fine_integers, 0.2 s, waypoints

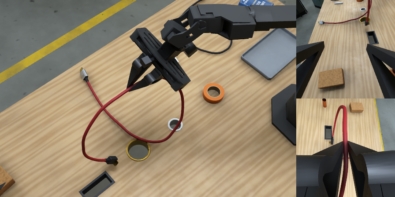R 283 -14 1088, 15 65 -75, 96 7 26, 6. L 332 325 988, 14 -87 -48, -98 -3 -22, 66. Camera -108 248 1798, 42 -32 -85, -59 -80 2
28297,-1403,108796,-17236,-20372,-9055,559,33154,32523,98816,15540,-17041,11416,6600

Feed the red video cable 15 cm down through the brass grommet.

28231,-1488,108746,-17207,-20406,-9037,0,33149,32500,98816,15539,-17021,11422,6600
